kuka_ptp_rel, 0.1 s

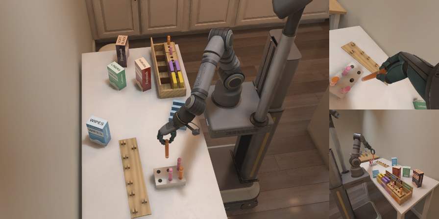R joints -5 16 52 103 -54 54 81, 406 314 225, 0 1 -100, 100 3 0, 9, tips 13 29 105, 18 52 105, 4 49 106. Torso joints 575. Base. Camera 533 1112 1373, -9 -64 -76, -99 14 1

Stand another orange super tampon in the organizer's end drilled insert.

PTP_REL {A1 4.17, A2 -5.57, A3 -0.86, A4 2.21, A5 7.50, A6 -2.77, A7 -7.40}
GRIP(0.0)
SET_thumb({thumb_x -0.4, thumb_y 0.3, thumb_z -1.0})
